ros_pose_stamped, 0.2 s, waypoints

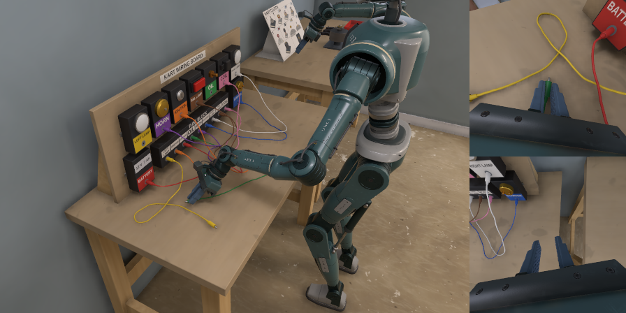R 441 -363 279, 49 13 -86, 26 -96 1, 28. L 479 514 16, 47 47 -74, 70 -71 -1, 12. Base. Camera -105 1259 882, 39 -71 -59, -88 -48 -1
right_pose: {position: {x: 0.4408, y: -0.3627, z: 0.2793}, orientation: {x: -0.957, y: -0.129, z: -0.259, w: 0.031}}
right_gripper: {position: 0.0277}
left_pose: {position: {x: 0.4794, y: 0.5139, z: 0.0157}, orientation: {x: -0.866, y: -0.351, z: -0.329, w: 0.140}}
left_gripper: {position: 0.0117}
base: {forward: 0.0000, left: 0.0000, turn_left: 0.000}

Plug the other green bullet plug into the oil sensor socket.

right_pose: {position: {x: 0.4411, y: -0.3624, z: 0.2795}, orientation: {x: -0.957, y: -0.124, z: -0.260, w: 0.030}}
left_pose: {position: {x: 0.4794, y: 0.5116, z: 0.0593}, orientation: {x: -0.868, y: -0.344, z: -0.329, w: 0.141}}
left_gripper: {position: 0.0000}
base: {forward: 0.0000, left: -0.0005, turn_left: 0.000}
